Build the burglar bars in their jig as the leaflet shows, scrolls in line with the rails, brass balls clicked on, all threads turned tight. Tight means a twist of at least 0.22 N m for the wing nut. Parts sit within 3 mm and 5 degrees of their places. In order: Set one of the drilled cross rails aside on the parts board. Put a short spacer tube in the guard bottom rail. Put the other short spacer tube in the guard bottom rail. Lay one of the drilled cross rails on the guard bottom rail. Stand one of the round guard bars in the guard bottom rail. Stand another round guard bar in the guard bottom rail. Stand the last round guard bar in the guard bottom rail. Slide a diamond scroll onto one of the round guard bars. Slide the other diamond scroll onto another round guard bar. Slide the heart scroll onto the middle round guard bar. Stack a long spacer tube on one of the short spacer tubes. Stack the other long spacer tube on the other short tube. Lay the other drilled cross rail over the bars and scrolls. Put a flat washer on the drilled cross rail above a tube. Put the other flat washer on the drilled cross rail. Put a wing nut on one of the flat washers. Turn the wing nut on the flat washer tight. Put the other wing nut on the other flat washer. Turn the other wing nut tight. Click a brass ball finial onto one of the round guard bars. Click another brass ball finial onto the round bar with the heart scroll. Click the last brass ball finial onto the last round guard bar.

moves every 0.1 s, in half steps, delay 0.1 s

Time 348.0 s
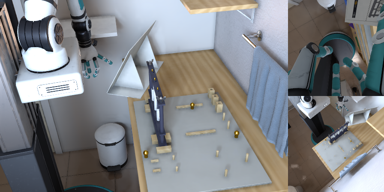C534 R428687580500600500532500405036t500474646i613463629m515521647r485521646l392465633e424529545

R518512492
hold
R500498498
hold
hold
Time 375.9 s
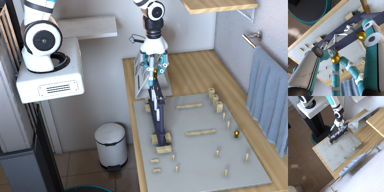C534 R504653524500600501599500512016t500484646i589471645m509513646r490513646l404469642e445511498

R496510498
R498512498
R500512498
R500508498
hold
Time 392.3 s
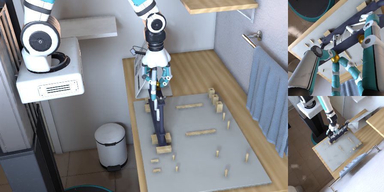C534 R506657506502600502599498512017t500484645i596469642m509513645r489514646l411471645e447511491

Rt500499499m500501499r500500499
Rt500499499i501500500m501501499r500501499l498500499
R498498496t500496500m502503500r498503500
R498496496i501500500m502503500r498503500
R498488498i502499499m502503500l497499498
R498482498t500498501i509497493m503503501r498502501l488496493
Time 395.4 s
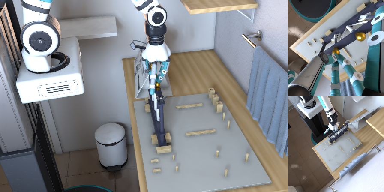C534 R506651505500600501599500512000t500497645i605466636m506505648r494504649l392465633e443509490

R498502498t500501499i494502504m496498497r505497497l510503507
Rt500500499i495502503m496499497r504498497l503501502
R500502498t500500499i499500501l499500499
hold
R498502498i502499498l497499498
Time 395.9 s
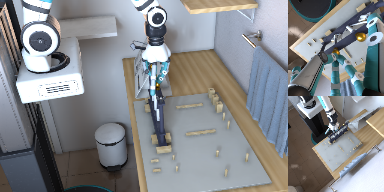C534 R506652505500600501599500512000t500495645i598468641m507506647r494506649l400467640e444510491

R498504498i506498496r505497498
R498508498i506498495l499500499
R498510498l498499498
R498514498t500504498i507498494m494496496r506495496l497499497
R496518498i507498494
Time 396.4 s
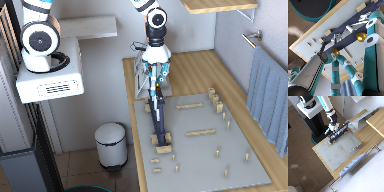C534 R506653505501600501599499512000t500495645i601467639m507506647r494506649l397467638e445510491

R496522498r506494496l497499498
R496524498i507498494
R496524498m494495497l498499499
hold
Rt500504499r507492495l499500499
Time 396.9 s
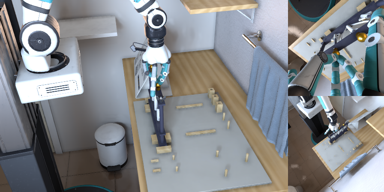C534 R506653505501600501599499512000t500496644i604466637m506506647r494507650l393465634e445510491

R496522498m494494496l498499498
R496512498
R496502498
R496490498
R496482498i505498496
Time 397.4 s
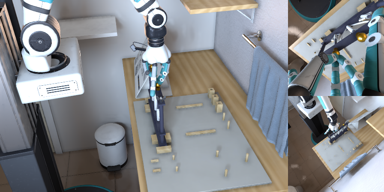C534 R506653505500600500599500512000t500496645i605466636m506506648r494506650l393465635e444510491

R498484498
Rt500505497r508492495l497500498
Rt500506497i502499498m493493495l498500498
Rt500507496m492492494r509491494
Rm492493494
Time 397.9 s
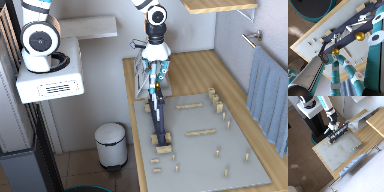C534 R506651506500600501599500512000t500496646i608465634m507506648r494506650l392465634e443509490

R498494498t500497499i502499498m498500497r503499497l498499498
R498486500500498500500t500481501i504499497m509515500r492514499l497499497
R496484504500494500500t500472502m515524499r485524497l496499496
R492484508500490500500t500472501m514523501r485522499
R490484514500486500500t500481500i504499496m511516500r488517498
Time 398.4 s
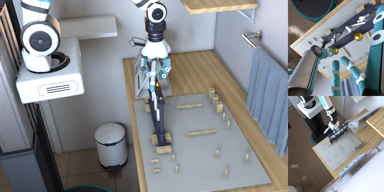C534 R505648507500600500599500516040t500472647i610464632m517523647r484522647l389464630e440508490

R488484518500484500500i503499497r494509499
R487484522500480500500
R487484526500478500500m501501500
R485486530500478500500
R485486530500476500500
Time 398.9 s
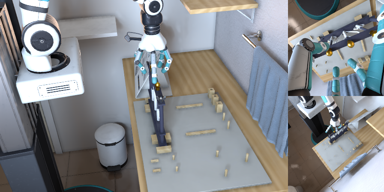C534 R502644514500600500594500535060t500462646i613463629m522531647r478531646l388464629e436507491

R485486530502476500500
R485486530502476500500
R485486530500478500500
R485488528500478500500
R487490526500480500500
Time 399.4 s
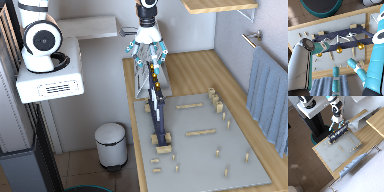C534 R498640523500600500583500555060t500462646i613463629m522531647r478531646l388464629e432506492

R489492522502482500500
R490492518502484500500
R490494514500486500500
R494496508500488500500
R496498504500492500500
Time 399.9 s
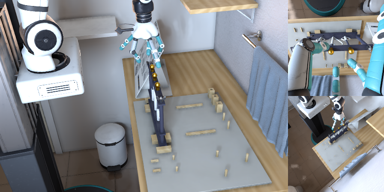C534 R496639528501600500574500567060t500462646i613463629m522531647r478531646l388464629e430506493

R498500502500496500500
hold
hold
R498498496
hold
hold
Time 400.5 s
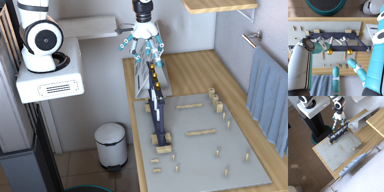C534 R495639529501600500573500568060t500462646i613463629m522531647r478531646l388464629e430506493

hold
hold
hold
hold
hold
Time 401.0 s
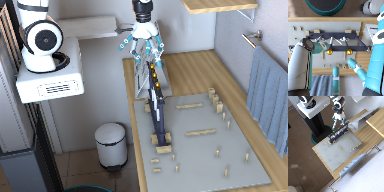C534 R495639529501600500573500568060t500462646i613463629m522531647r478531646l388464629e430506493

hold
hold
hold
hold
hold
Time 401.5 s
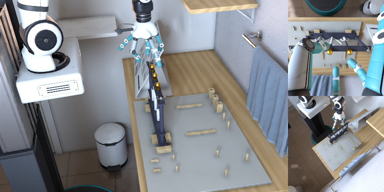C534 R495639529501600500573500568060t500462646i613463629m522531647r478531646l388464629e430506493

done
